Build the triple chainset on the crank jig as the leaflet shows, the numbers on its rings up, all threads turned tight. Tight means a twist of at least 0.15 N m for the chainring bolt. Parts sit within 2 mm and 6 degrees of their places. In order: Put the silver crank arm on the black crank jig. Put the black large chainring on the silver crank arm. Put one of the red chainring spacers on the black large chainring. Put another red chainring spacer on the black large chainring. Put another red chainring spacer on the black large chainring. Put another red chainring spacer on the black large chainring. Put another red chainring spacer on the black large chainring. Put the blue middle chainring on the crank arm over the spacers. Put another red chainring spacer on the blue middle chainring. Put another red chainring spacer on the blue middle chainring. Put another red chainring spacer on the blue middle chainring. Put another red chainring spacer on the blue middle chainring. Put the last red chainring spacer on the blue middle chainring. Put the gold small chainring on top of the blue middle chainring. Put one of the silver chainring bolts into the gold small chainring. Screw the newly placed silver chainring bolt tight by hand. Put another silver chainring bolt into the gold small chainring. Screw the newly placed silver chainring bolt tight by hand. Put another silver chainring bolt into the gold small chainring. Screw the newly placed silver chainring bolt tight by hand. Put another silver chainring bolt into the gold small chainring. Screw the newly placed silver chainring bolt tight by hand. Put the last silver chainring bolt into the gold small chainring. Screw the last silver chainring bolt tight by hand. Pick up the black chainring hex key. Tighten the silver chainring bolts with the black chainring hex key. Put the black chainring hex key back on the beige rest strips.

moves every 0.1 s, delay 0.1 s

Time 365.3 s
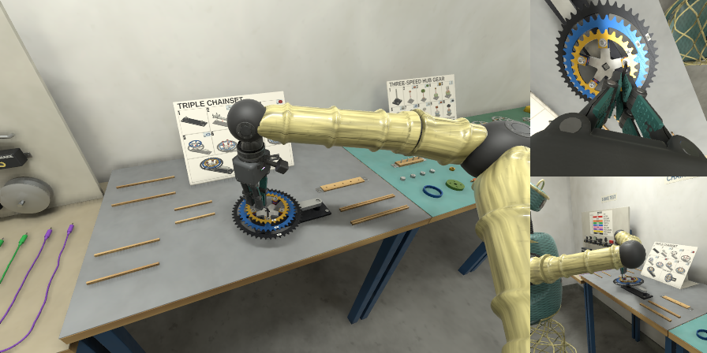C536 R492605366504600506448507415004e610555347

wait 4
R500500500
hold
hold
R501500501500506500500
R502500503500513500500
R504500504500517500500e501497499
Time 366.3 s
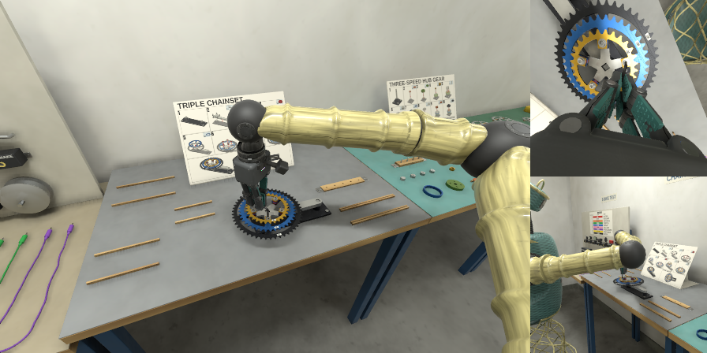C536 R493605366504600506445507417004e610555347

R505499505500520500500e501498499
R505500505500522500500e503497498
R505500504500522500500e502496498
R506499504501522500500e502497498
R506500503501522500500e502497498
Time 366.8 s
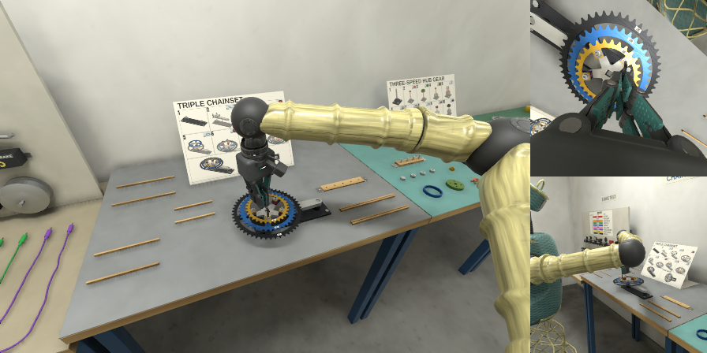C536 R495605369505600504418506443004e611553346

R506500503500522499500e502495498
R506500502500522499500e502495498
R505500501500518499500e502496498
R504500501500513499500e501498499
R502500500500508499500e499498500
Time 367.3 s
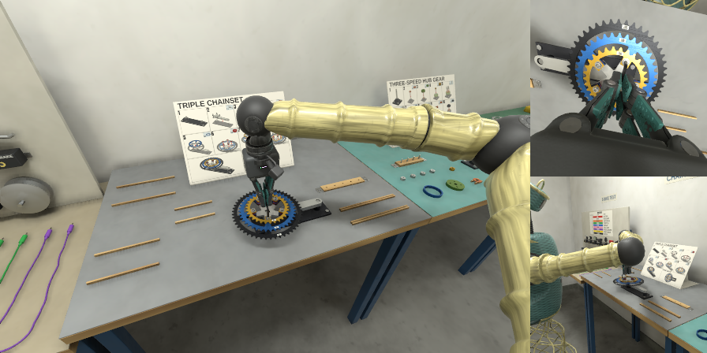C536 R498605370506600502403507478004e613552345

R501500500
hold
hold
R499500499499497500500
R498500499499493500500
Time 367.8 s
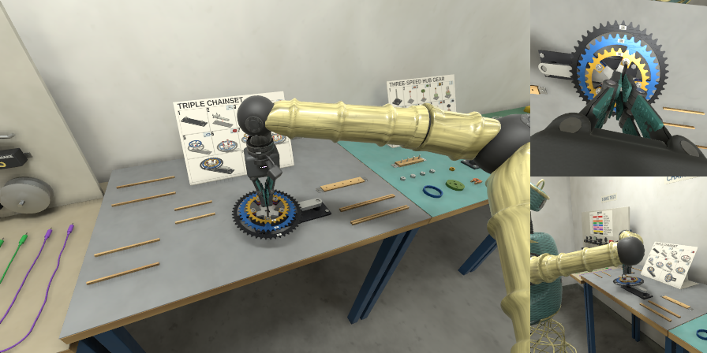C536 R499605371507600502402507484004e613551344

R498500499500494500500
R499499500
hold
R500498500
R500495500
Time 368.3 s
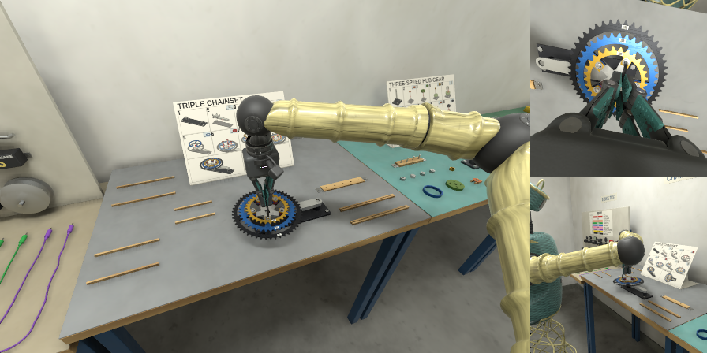C536 R498605370507600502403507477004e612551345

R500493500
hold
hold
hold
hold
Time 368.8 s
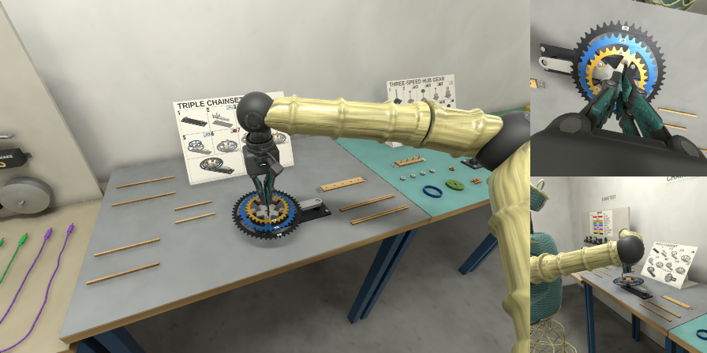C536 R498603370507600502403507477004e612550344

R499499504500495500500e501505501
R499499509500489500500e500507502
R500500515499484500500e499506502
R500499519500479500500e499505502
R500499520500476500500e499506502
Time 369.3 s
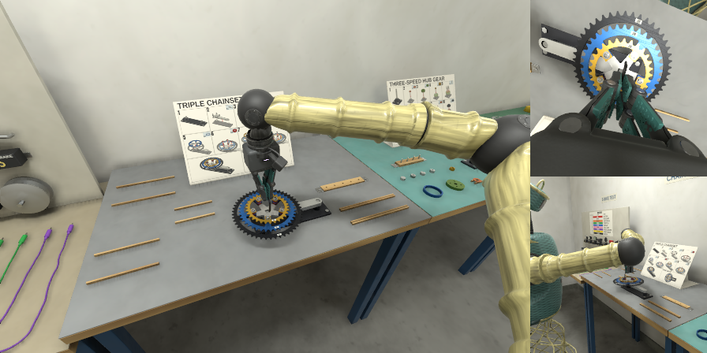C536 R498603375506600502409506459004e612552345

R500499520500475500500e499505502
R501500519500476500500e499506502
R501499517501478500500e500504501
R501501511501484500500e499504501
R501503506501491500500
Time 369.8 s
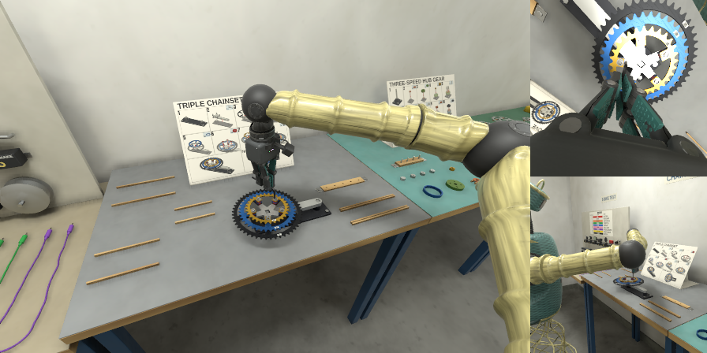C536 R498603385504600505435506424004e611555346

R500503503
R500501501500499500500
hold
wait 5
R500501500
R500502500
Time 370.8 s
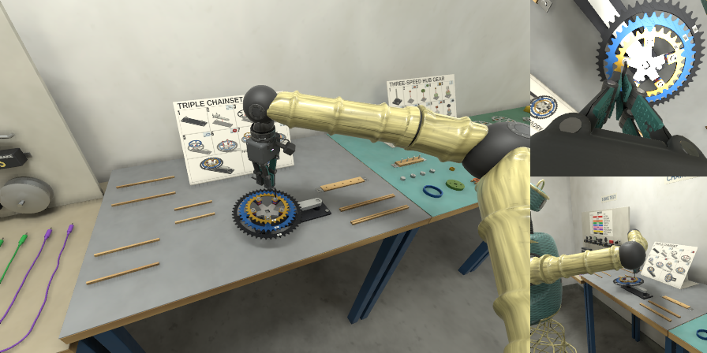C536 R499604387504600506439507421004e611556346

R499502500
R499502500
hold
R500502500
R500502500
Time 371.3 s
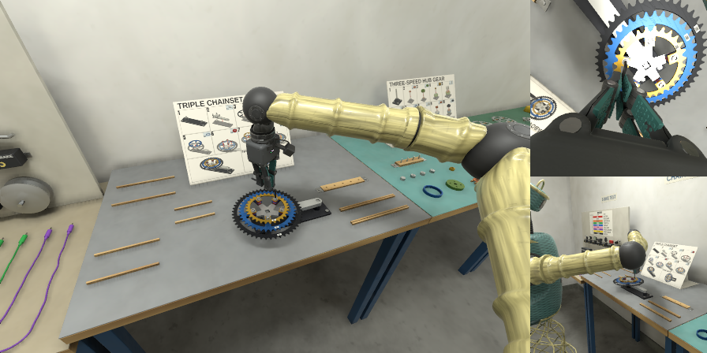C536 R499604387504600505439507421004e611556346

R500502500
hold
hold
R501501501500506500500
R502501503500512501500e501502500
R504501504500517501500
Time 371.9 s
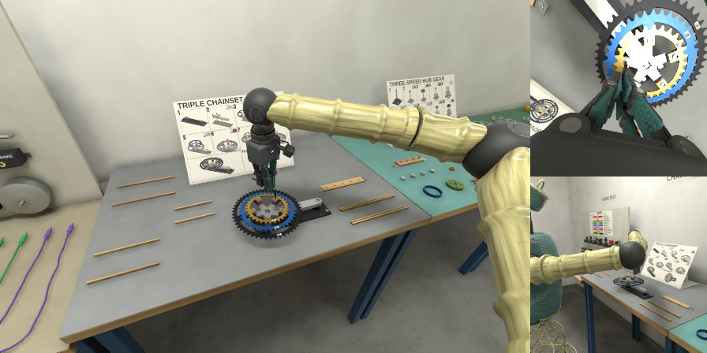C536 R499605387504600505434506425004e611556346

R505501504500520501500e502500499
R505501504500522500500e501499499
R505501504500522500500e501498499
R506500503500522500500e501498499
R506500502501522500500e503498498
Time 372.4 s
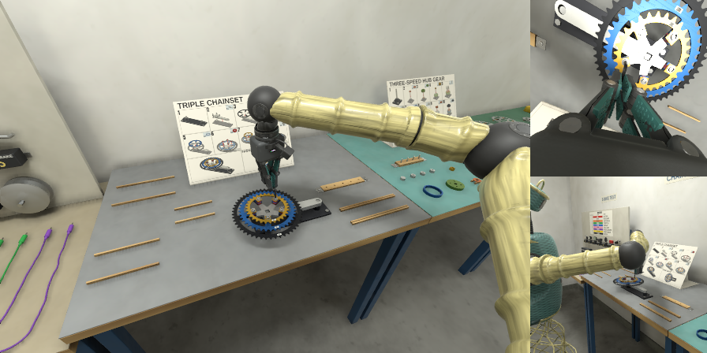C536 R502605389505600502411505455004e612556346

R506500502501521499500e503497498
R506500501500521499500e503497498
R505500501500518499500
R504500500500513500500
R502500500500508500500
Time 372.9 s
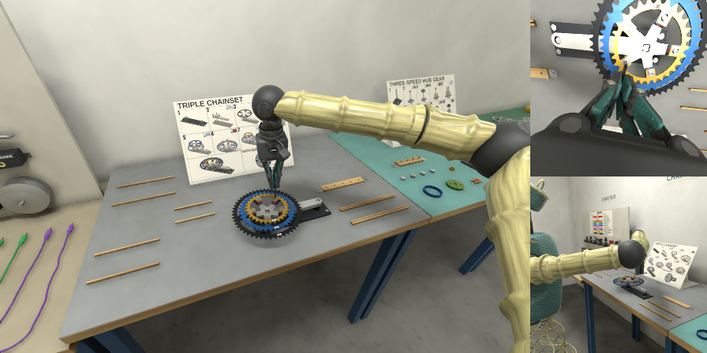C536 R505605390506600501401506489004e613554345

hold
hold
R498500500499497499500
R497500499499493500500
R497500499500494500500
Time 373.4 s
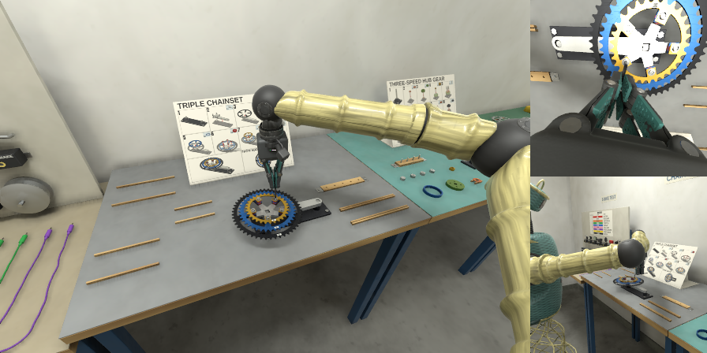C536 R505605390506600501401506489004e613553345

hold
R500499500
R500498500e500504501
R500495500
R500493500
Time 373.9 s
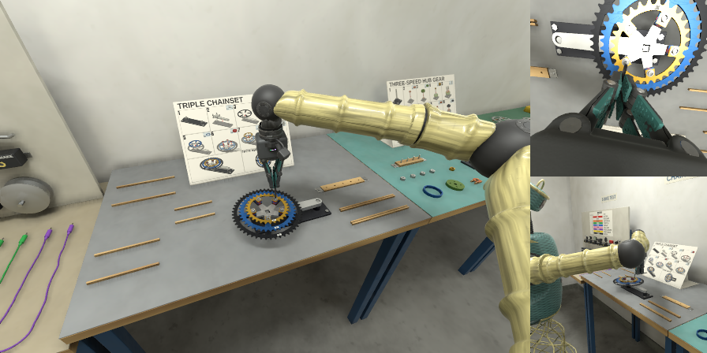C536 R504605390506600501401506486004e613554345

hold
hold
R500500500
hold
R499499499500499500500
R495500497500495500500
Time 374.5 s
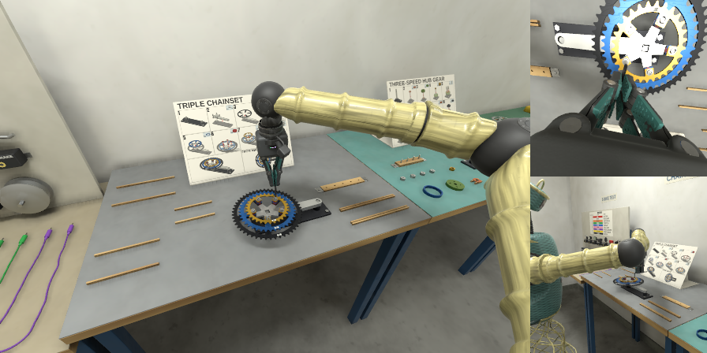C536 R505603390506600501401506486004e613553345

R490500494500490500500
R484499490500484500500e491503505
R479499487500479500500e489503506
R476500485499476500500e486502507
R475499483499475500500e485501507
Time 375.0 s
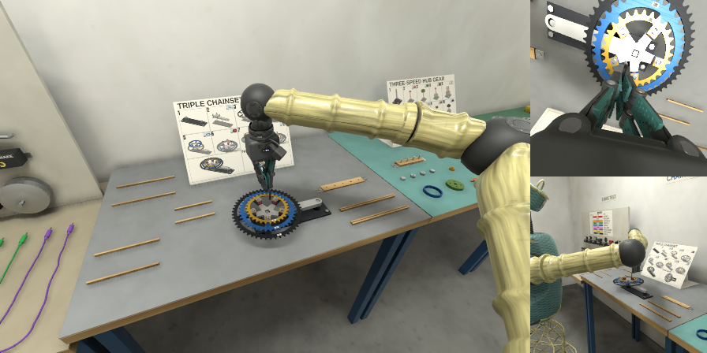C536 R497603385505600503409506459004e609554347

R476499482500474500500e485503507
R477499482500474500500e487501506
R479500482500476500500e488500505
R482500484500479500500e488502505
R487502489500486500500
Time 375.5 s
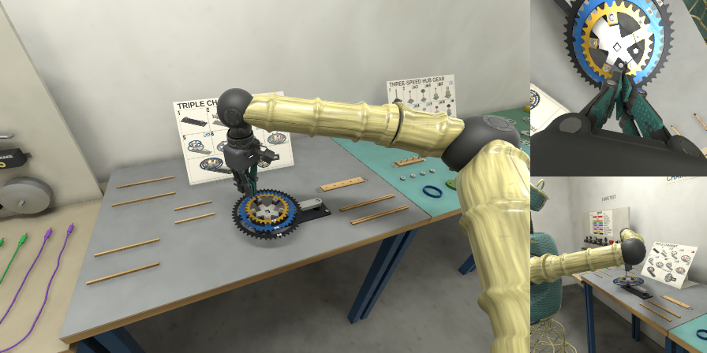C536 R485603376504600505438506422004e601554350

R493503494500492500500
R497503497
R499501499500499500500
hold
hold
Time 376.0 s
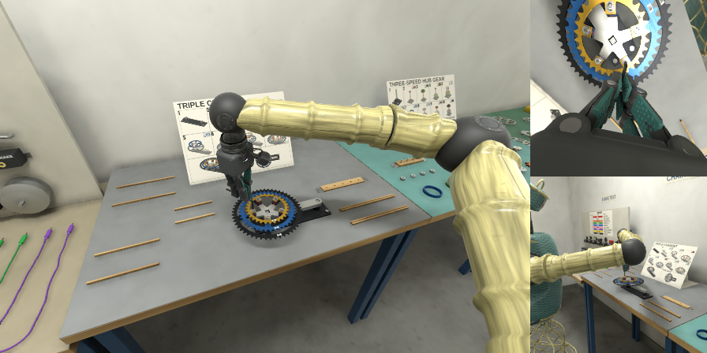C536 R482604373503600506447506415004e599555351

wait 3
R500500500
R500501500499500501500
R500502500
hold
R500501500
R500501500
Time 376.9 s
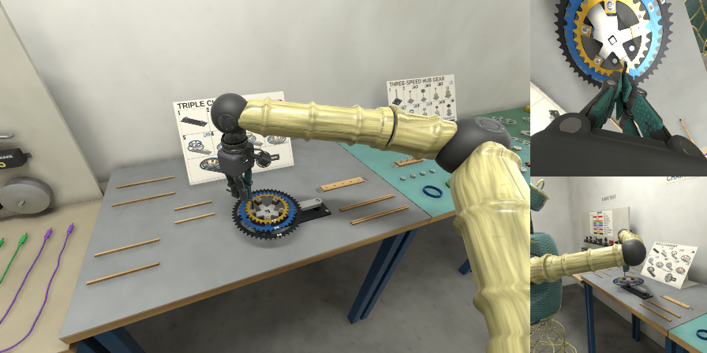C536 R482604373502600505447505415004e599555351

R500502500
R500502500
R500502500
hold
hold
R501500501500505500500
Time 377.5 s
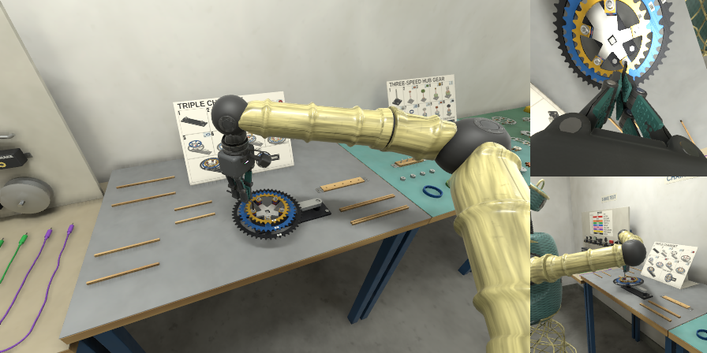C536 R482605373502600505447505415004e600556351

R502500503500512500500e501502500
R503500504500517500500
R504500504500519500500
R504500504500520500500e504496498
R505500504500521500500e502499499
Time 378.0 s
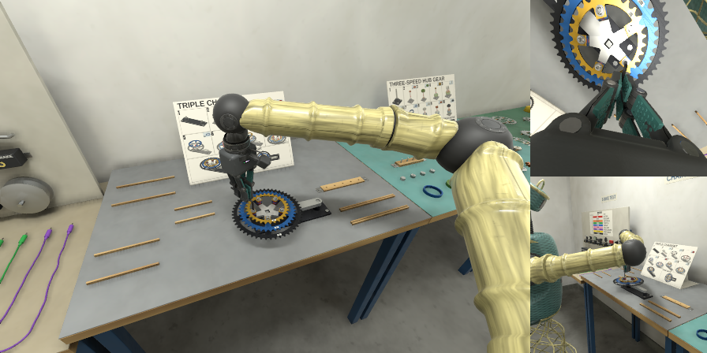C536 R483605375503600503429505430004e600555351

R505500504500521500500e502499499
R505500503500521500500e503496498
R506500502500521500500e503496498
R506500502500521499500e503496498
R505500501500517499500e503496498
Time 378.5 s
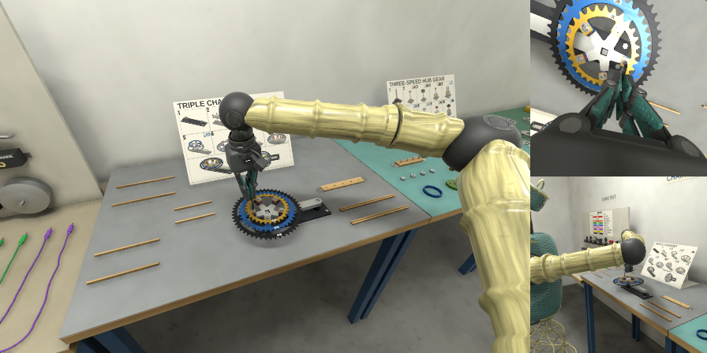C536 R486605377504600502409504459004e602554350

R503500501500513499500e502498499
R502500500
R500500500500503500500
hold
hold
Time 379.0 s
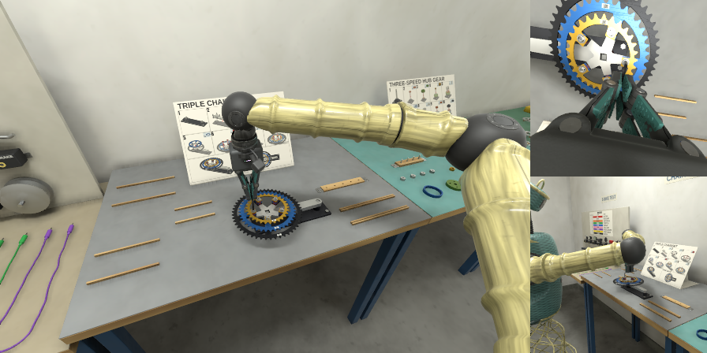C536 R488605377505600502402505480004e603553349

R499500499499497500500
R498500499499493500500
R498500499500494500500
hold
R499499500
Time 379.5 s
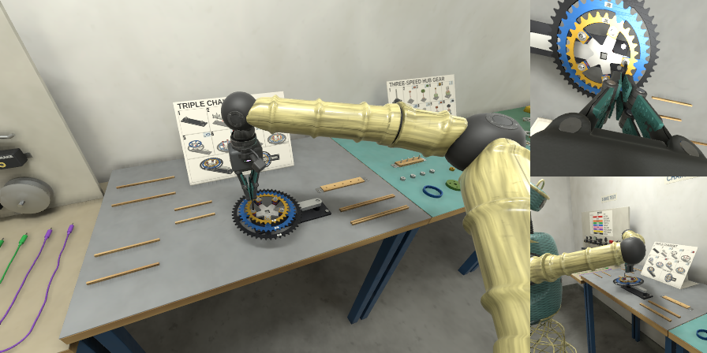C536 R487605377504600501404505474004e602553349

R500498500
R500495500
R500493500
hold
hold
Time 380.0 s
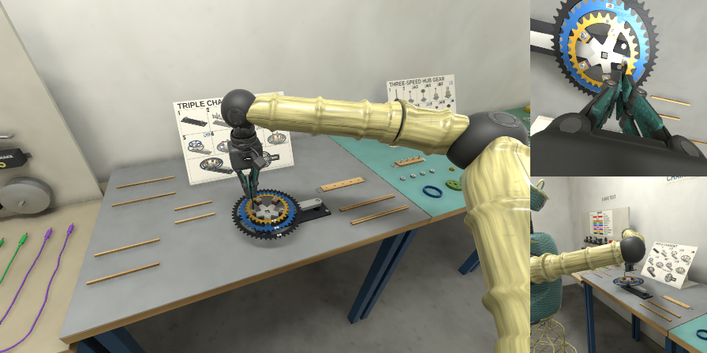C536 R487603377504600502404504474004e602551349

hold
R500498500
R499491499e499495501
R499483500e499487501
R500477500e499479500
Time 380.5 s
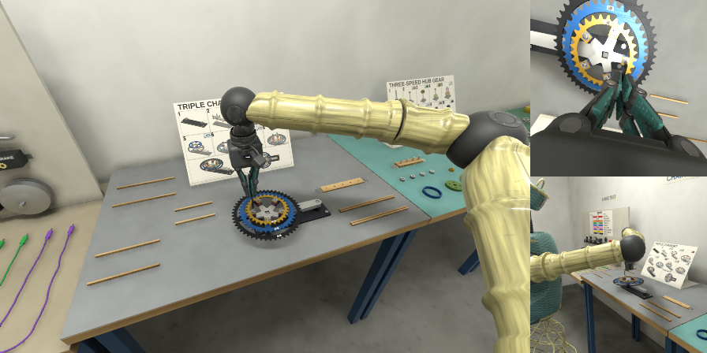C536 R487602377504600502404504474004e602553349

R500475499e500476499
R500478500e500478500
R500478500e500478500
R500479500e500479500
R500480500e500480500
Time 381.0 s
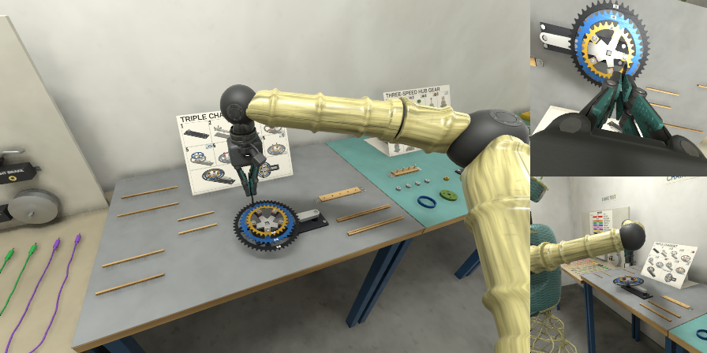C536 R487601377504600502404505474004e602552349

R500486500e500484501
hold
hold
hold
hold
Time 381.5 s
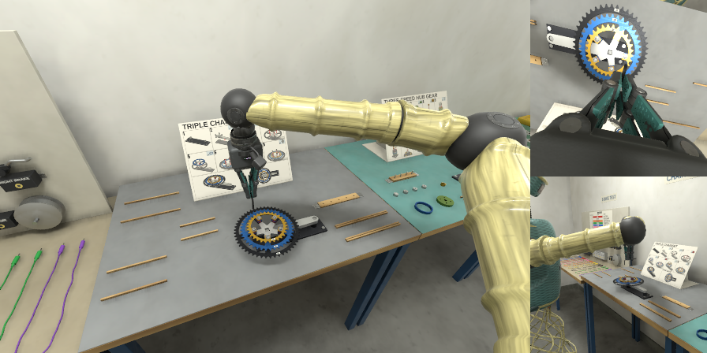C536 R487603377504600502404505474004e602552349

hold
R493500499499494500500
R485502498498487500500
R475504496497479501500e480507509
R468505495496472502500e473513512
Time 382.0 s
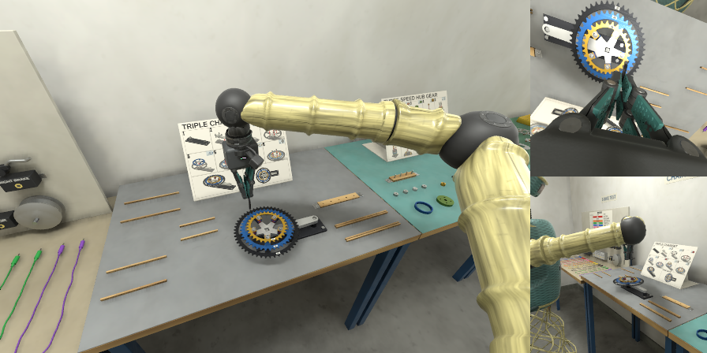C536 R483604377504600500408504461004e600552350

R463506493496466502500e468514513
R459506490495462503500e464516513
R458506488495460504500e465515511
R460506488496460505500e467514509
R462505487496460506500e469515508
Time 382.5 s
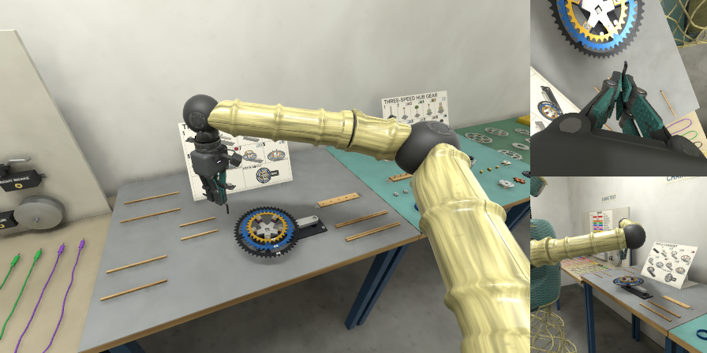C536 R462607372501600493454494412004e583560357

R464504486496460506500e470517507
R465505485497459506500e470518506
R467504486497460507500e470518505
R469504486497460508500e472518504
R471503487497460509500e475517502
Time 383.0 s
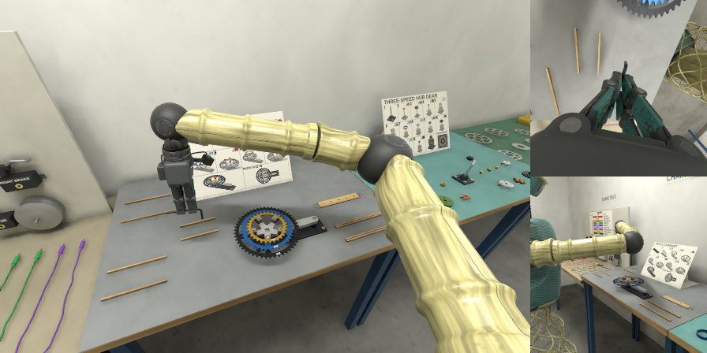C536 R443610364497599485528487405004e565569360

R473504488498460509500e477517502
R475504489498460509500e477518501
R476503490498460510500e479516501
R478506491498461511500e480518500
R478504494499461512500e482517499
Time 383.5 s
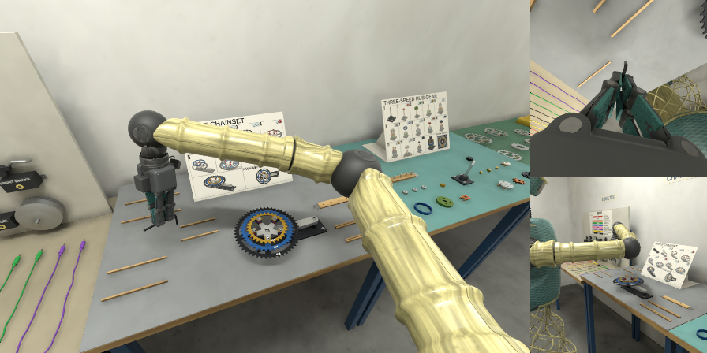C536 R429612358494597477587494451004e552579361

R479504495499461512500
R479505496499460513500e486497499
R479507499500461513500e485500498
R479507502500462514500e482512498
R479509503500462515500e482519497
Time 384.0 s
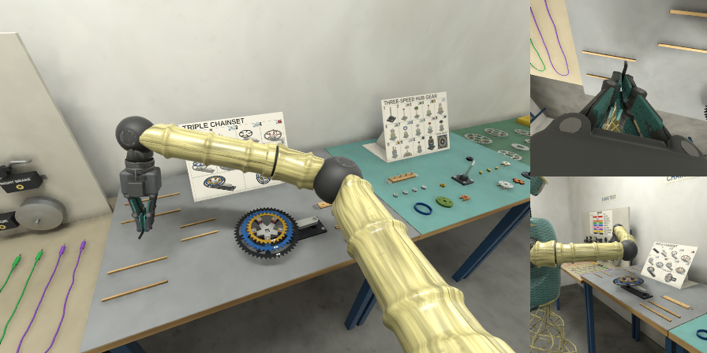C536 R418616356490595470596517522004e542584361

R478510504501462515500e480521496
R477508506501463516500e477514496
R475513505501463516500e477518494
R477516506502467515500e477517494
R483527505502476511500e485520494
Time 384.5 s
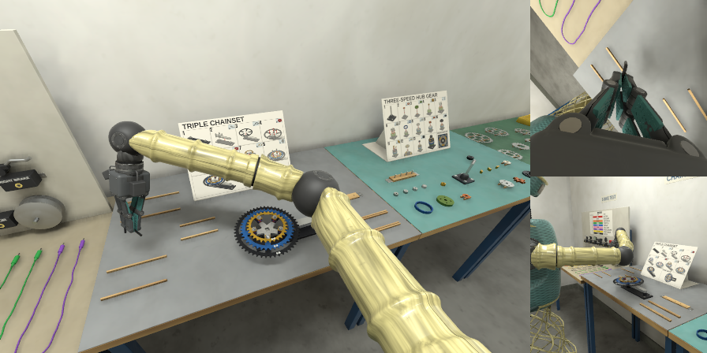C536 R405620359486592462551539576004e530592358

R490537503501486507500e494523495
R496538502e499520497
R500534500500498501500e503519497
R501527499e502515498
R500518500e501510498
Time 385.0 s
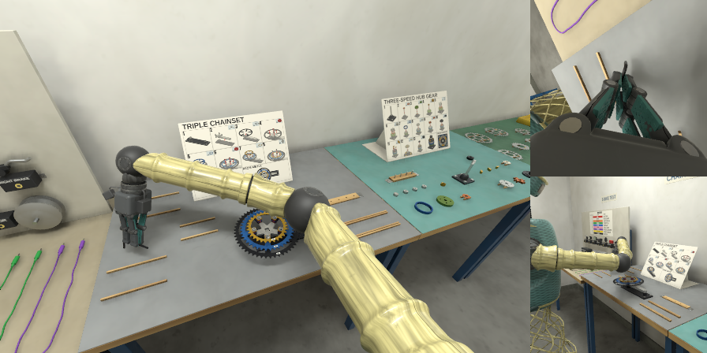C536 R401637360485591460532542585004e526603356

R500511500
R500507499
R501504502501500500500
R502505505502500499500
R503506507504501497500
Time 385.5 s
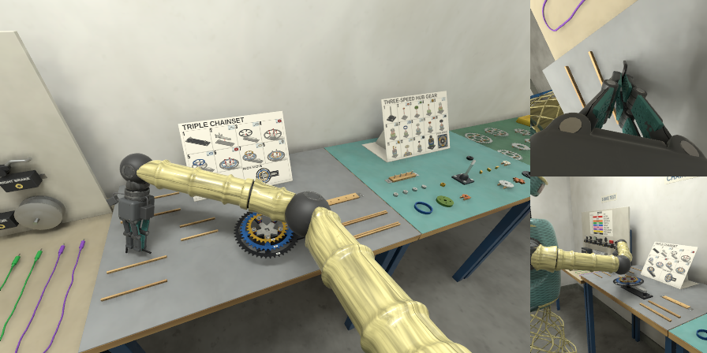C536 R401643361485591461531542585005e526606355

R502507506507501496500
R501506504510500496500
R501505503511500496500e498489502
R501504502511500496500e498491501
R501504501510500496500
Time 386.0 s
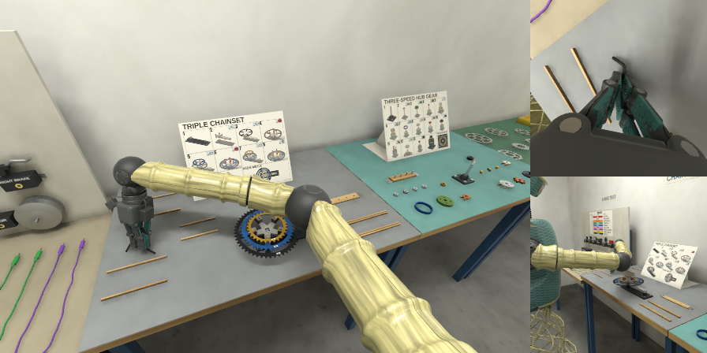C536 R402646363490596475534527590005e526601356

R501504501509500496500
R500504501509500496500
R500504501508500497500
R500504500506500498500
R500504500505500498500
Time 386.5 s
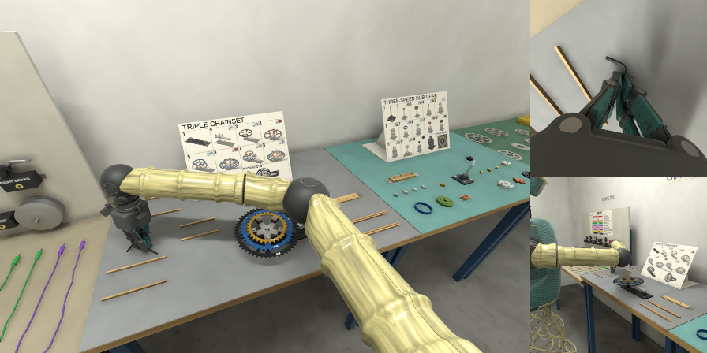C536 R403648364497600491535510593005e525596357

R500504500505499498500e498498500
R500504500505499498500e498501499
R500504500504500499510e499498500
R500504500503500499509e500498500
Re500501500
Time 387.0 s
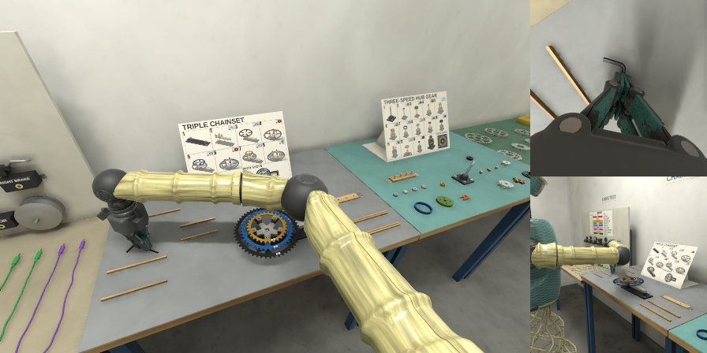C536 R402648364499600500535500594007e523593357

R500506499
R500505500
hold
hold
R500494501
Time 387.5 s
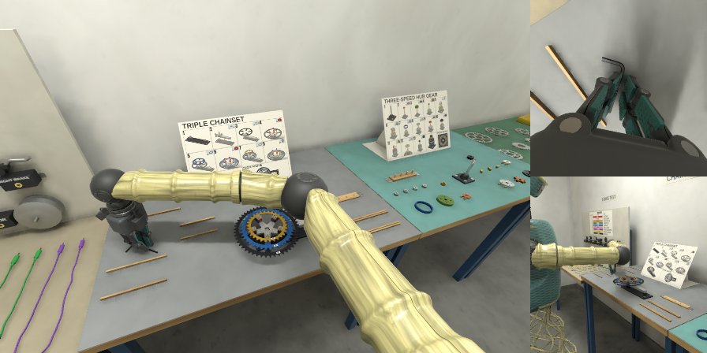C536 R402648364500600500535500594014e523592357

R501483500499500500508e501491501
R506468495e505487502
R513459488500500500516e512481504
R520455481e519478506
R525456477500500500507e523477505
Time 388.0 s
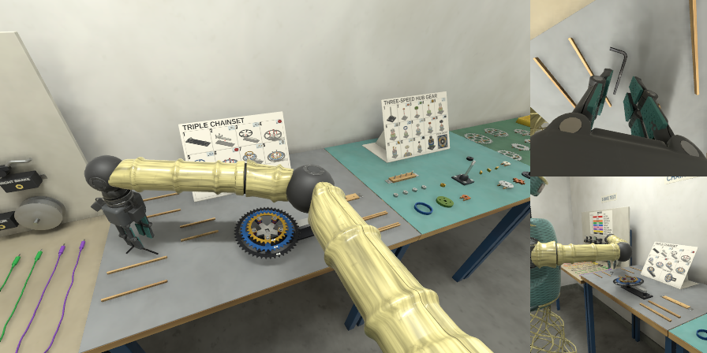C536 R405637361500600500535500594031e526587358

R527457477
R524460478e524460503
R518473483
R512481490
R506491495
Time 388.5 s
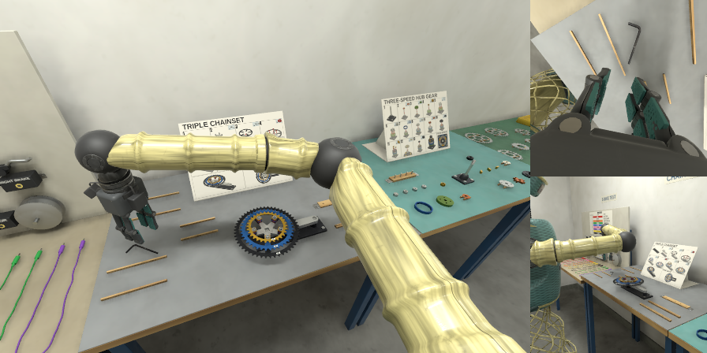C536 R419615350499600501535500594038e538571360

R502497498499500499503
hold
hold
hold
hold
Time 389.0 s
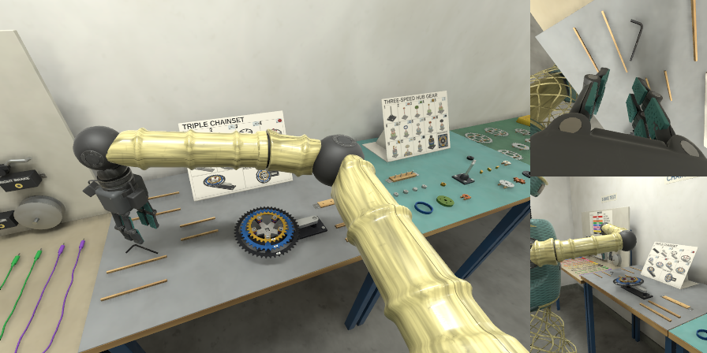C536 R420613349500600500535500594041e539569360

hold
hold
hold
hold
hold
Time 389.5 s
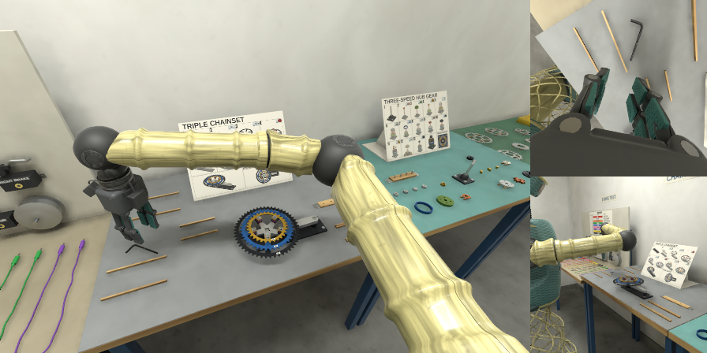C536 R420613349500600500535500594041e539569360

hold
hold
hold
hold
hold
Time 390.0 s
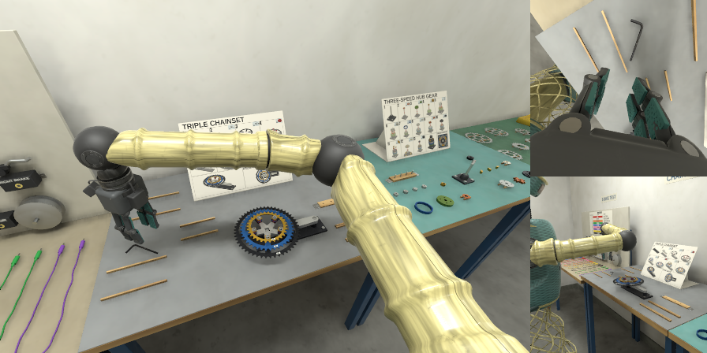C536 R420613349500600500535500594041e539569360

done
